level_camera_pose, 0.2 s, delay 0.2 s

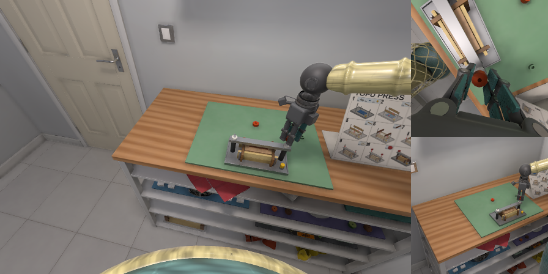R 318 483 497, 0 100 0, 85 0 53, 29. Base. Camera 640, 0 70 72, 100 0 0
R580621374500600500585500553029 B500500500

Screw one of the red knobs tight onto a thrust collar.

R580623375500600500585500553026
